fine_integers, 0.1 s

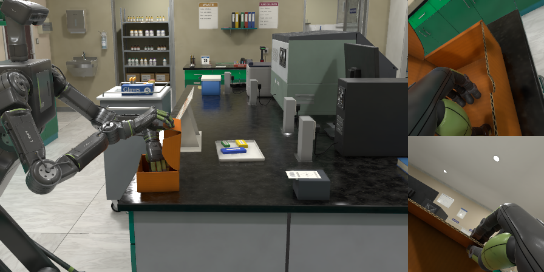R 561 -75 237, 86 23 -45, 44 11 89, 0, tips 15 42 123, 20 56 126, 4 56 126, -13 54 122, -27 51 109. L 495 -17 17, 1 -1 -100, -29 96 -1, 42, tips 16 -17 124, 21 -74 125, 4 -73 125, -13 -76 122, -27 -78 110. Base. Camera 569 -1660 600, 8 97 -25, 100 -8 -1
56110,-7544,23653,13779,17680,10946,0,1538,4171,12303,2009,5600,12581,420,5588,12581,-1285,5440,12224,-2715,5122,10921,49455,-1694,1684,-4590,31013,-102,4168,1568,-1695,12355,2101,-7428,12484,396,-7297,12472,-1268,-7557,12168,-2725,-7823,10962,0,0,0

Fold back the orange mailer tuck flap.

55259,-7447,24607,14868,18706,9655,0,1538,4371,12303,2009,5400,12581,420,5588,12481,-1285,5540,12224,-2773,5096,10870,49229,-1433,274,-4623,31040,-4,2673,1571,-2451,12299,2109,-7239,12495,397,-7360,12477,-1270,-7541,12164,-2730,-7807,10963,16,-7,0
